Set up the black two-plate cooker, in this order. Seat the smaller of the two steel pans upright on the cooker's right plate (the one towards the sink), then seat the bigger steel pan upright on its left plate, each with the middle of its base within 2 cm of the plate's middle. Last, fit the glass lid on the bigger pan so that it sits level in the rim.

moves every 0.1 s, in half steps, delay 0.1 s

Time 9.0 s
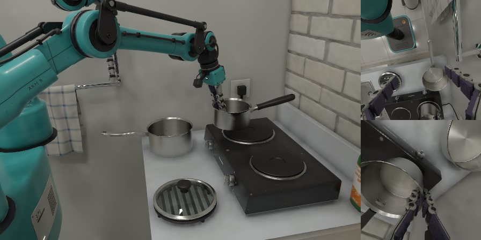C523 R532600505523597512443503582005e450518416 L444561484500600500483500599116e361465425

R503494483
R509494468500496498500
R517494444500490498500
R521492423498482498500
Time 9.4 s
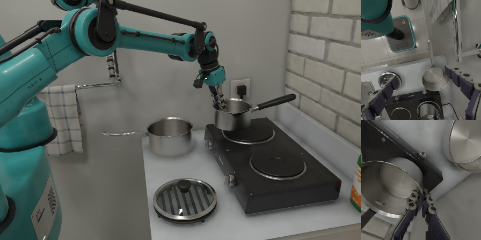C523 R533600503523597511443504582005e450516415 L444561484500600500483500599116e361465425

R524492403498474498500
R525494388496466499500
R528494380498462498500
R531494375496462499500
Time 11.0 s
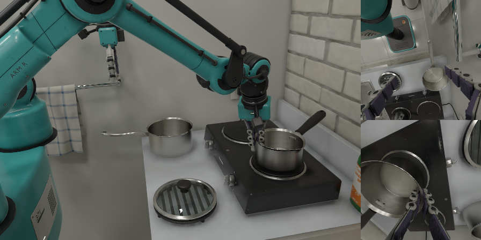C523 R551608443513597522406505535005e461498386 L444561484500600500483500599116e361465425

hold
hold
hold
hold
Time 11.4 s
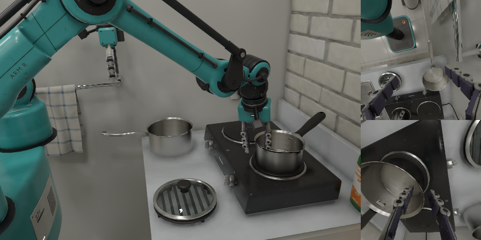C523 R551608443514597522407506535042e461498386 L444561484500600500483500599116e361465425

hold
hold
R495482495 L510506498500500500460
R492466491 L522520498500500500460
R489440486 L542536497500504502460
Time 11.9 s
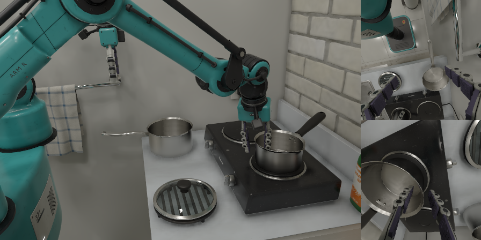C523 R551607443514597522407506535042e461498386 L445562484500600500483500599116e362465425

R488422480 L558550496502506502460
R485406462 L577564497503510504460
R484402442 L587574497503510504467
R485416413 L595580496503512506500
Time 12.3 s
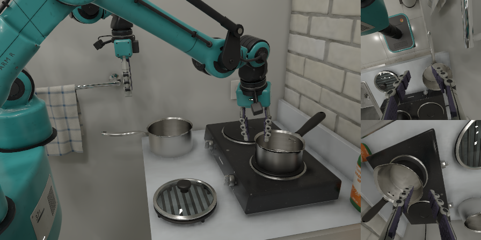C523 R549594438514597522407506535042e456490382 L456572484498600501487499599051e374461435

R488438393 L597582496503512506500
R491460376 L595586496503512506500
R492474371 L589586497503512506500
R492480382 L577584497503512504500
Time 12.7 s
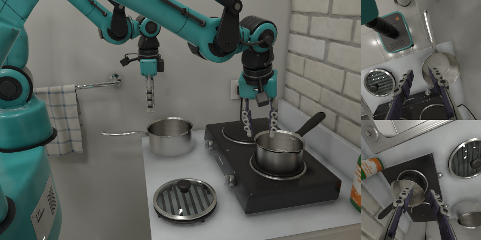C523 R548584420514596522407506535042e449481373 L473587484494600503494497600042e399463447

R492484396 L564576497501510504500
R494488418 L544564498
R495490438 L529550501500504500500
R497492458 L512536500
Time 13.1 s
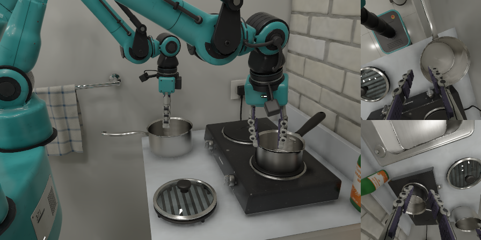C523 R548582403514596522407506535042e446477365 L484601484491600504500496600042e419470454

R495492470 L504524499
R497494482 L500512500
hold
hold
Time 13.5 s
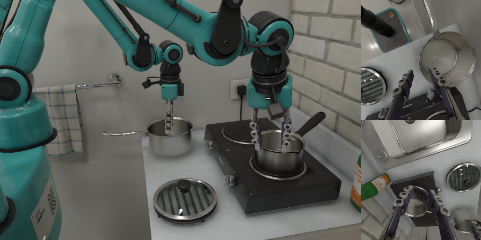C523 R547581398514597522407506535042e445476363 L485606484492600504501496600042e424473456

hold
L498496498
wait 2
L498496498
R498498500 L495494497
hold
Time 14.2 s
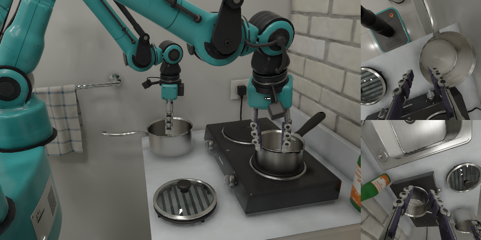C523 R547581398514597522407506535042e445476363 L485606484492600504501496600042e424473456

hold
hold
L498512500
L496530501
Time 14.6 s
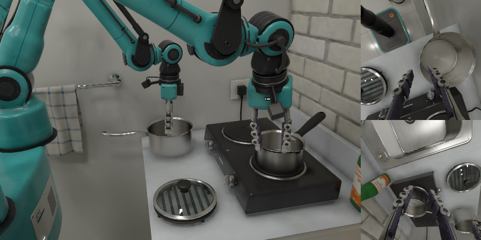C523 R547581398514597522407506535042e445476363 L485605484492600504501496600042e424473456

L494552503
L492568503
L492568503
L494558503500500502500
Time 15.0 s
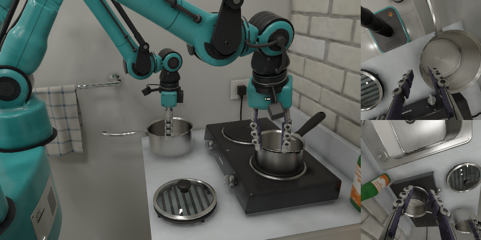C523 R547581398514597522407506535042e445476363 L484614484492600504501496600042e430477459

L494542501
L494532501
L496518499
hold
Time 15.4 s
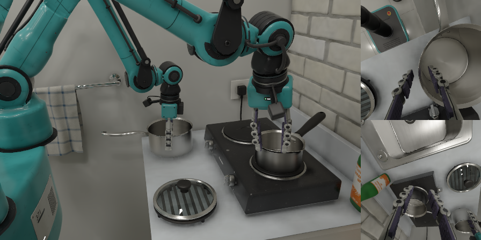C523 R547581398514597522407506535042e445476363 L483623485491599504501496600042e437483461

hold
L498496498500500500460
L498496498500500500460
L498496500500500500460
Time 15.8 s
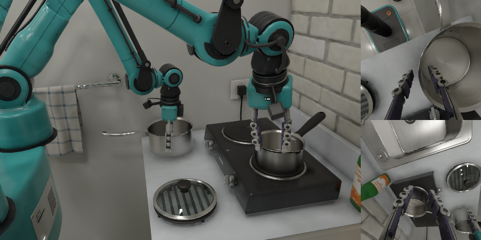C523 R547581398514597522407506535042e445476363 L483624485491599504501496600042e438484462

hold
L498498500500500500473
hold
L498496498
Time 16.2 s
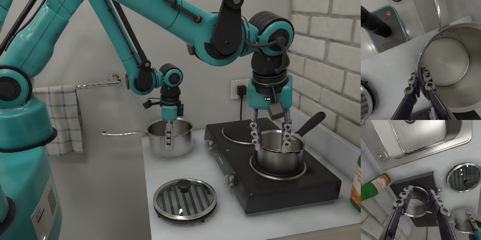C523 R547581398514597522407506535042e445476363 L483624485491599505501495600004e438484462

L498482498
L498466498
R496496499 L498444498
L498428498
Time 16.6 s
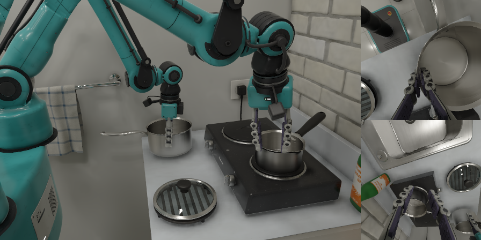C523 R548581398514597522407506535042e445476363 L483621485491600503501497600003e436482462

L497424496504500499500
L497432496
L498448498
L498462500
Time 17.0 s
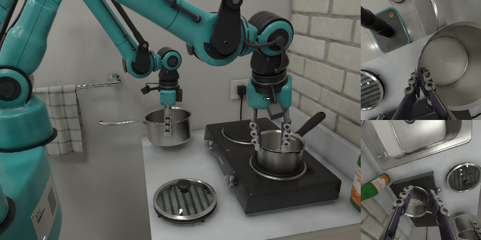C523 R547581398514597522407506535042e445476363 L483610485492600503501497600003e428475458

L498474500
hold
hold
L498494498504500501500
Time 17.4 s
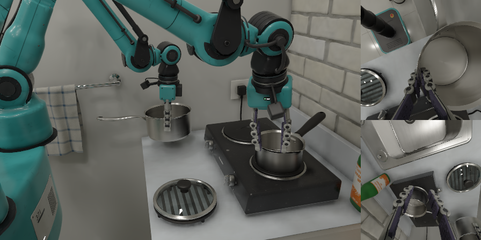C523 R547581398514597522407506535042e445476363 L483607485492600503501497600003e424473457

hold
hold
L510486496504500501500
L525478494
L547466490
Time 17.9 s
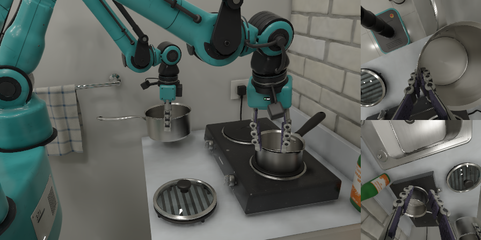C523 R547581398514597522407506535042e445476363 L484606485491600503501497600003e424473457

L565460487504500501500
L584454484
L600454481
L612460479504500499500
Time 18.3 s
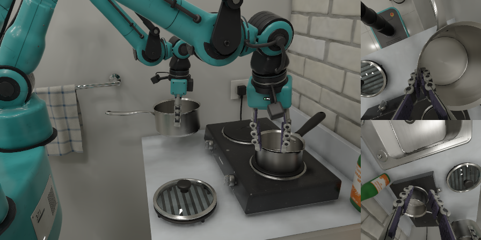C523 R547581398514597522407506535042e445476363 L494601483490599504500496600003e426474455

L618466478
L620476479
L622482479504500499500
L622490479
